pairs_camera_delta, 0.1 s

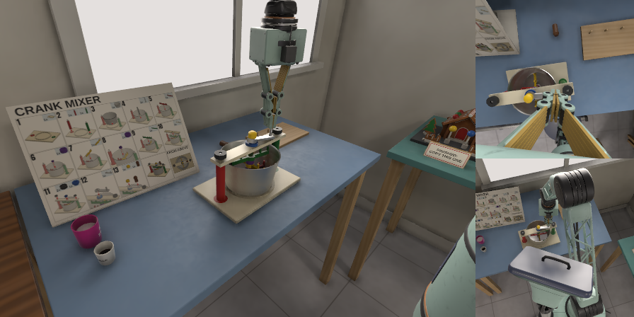R 94 -112 762, -2 86 50, 88 -22 41, 0. Base. Camera 488, 3 -86 -51

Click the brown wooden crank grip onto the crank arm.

position x=+0 y=+10 z=+6 rotation rx=+0.6 ry=+0.0 rz=+0.3 grip=+1 | base forward=+0 left=+0 turn_left=+0.0
